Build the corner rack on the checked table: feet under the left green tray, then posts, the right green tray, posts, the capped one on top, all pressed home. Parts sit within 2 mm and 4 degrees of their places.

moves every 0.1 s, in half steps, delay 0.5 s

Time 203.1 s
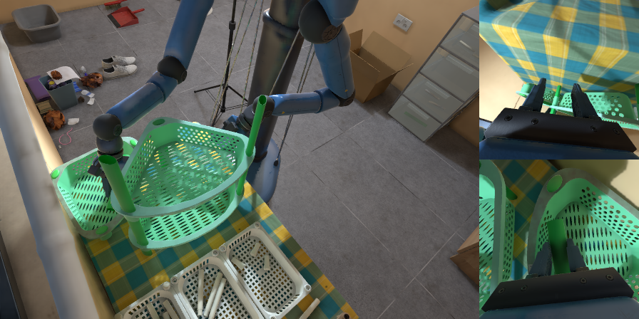C554 R429714356500590457400499497031e463667453 L506715409438574475550512414050e618672452

R511392504483450521497
R513392507480446524497
R514392509478444528497
R516394512477442532497
R520394512474438535497
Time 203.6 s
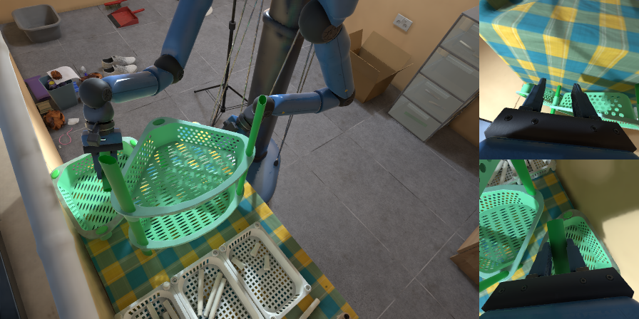C554 R431684356506585448408484463031e461665452 L506715409438574475550512414050e618672452

R525400518469434540497
R526408520466434544497
R528420522466436546497
R530432523465436548497
R532446523465438550497
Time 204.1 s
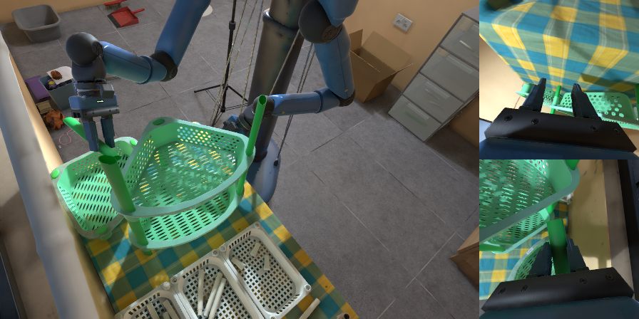C554 R434654358515577437445454430031e456660448 L506715409438574475550512414050e618672452

R533458526462440551497
R535470528461442551497
R537480528460444553497
R539492529460446553497
R540504531458446554497
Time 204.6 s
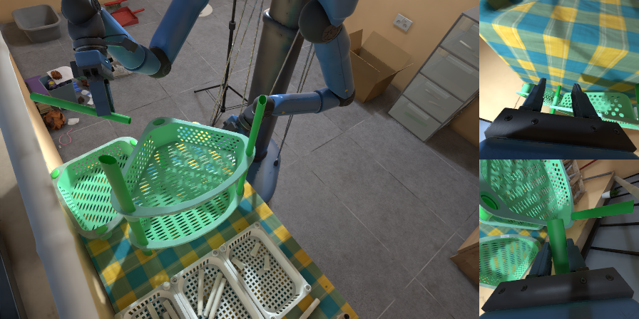C554 R442630364527564428516423438031e452656447 L506715410438574475550512414050e618672452

R540514531456448554497
R540526531455450556497
R540538531456454554497
R539546529459458550497
R530548523469468538500
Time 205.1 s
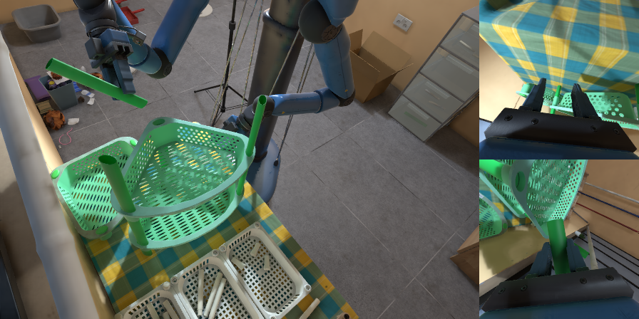C554 R452623371539553424575435493031e452660451 L506715410438574475550512414050e618672452

R516544512484484519500
R505532505
hold
R498502500
hold
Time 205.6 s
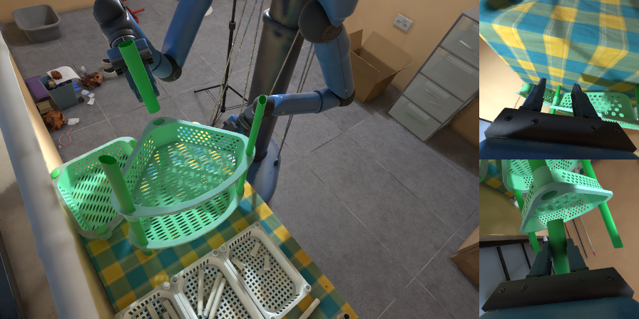C554 R463631380549543424587488549031e459672462 L506715410438574475550512414050e618672452

R500500500
hold
hold
hold
hold
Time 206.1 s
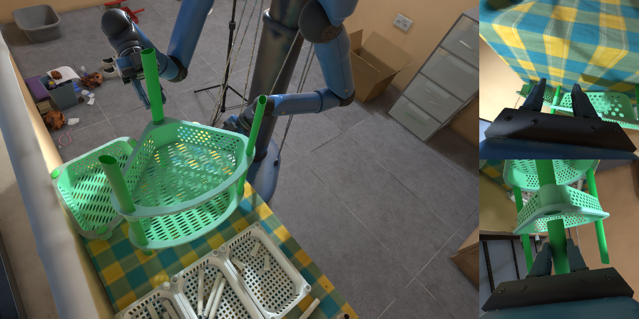C554 R465638381550542424583499555031e463676467 L506715409438574475550512414050e618672452

hold
R500504500500506502500
R500510500500514502500
R502514500500516500500
R502512500500514500500
R500506500500510500500
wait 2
R500502500
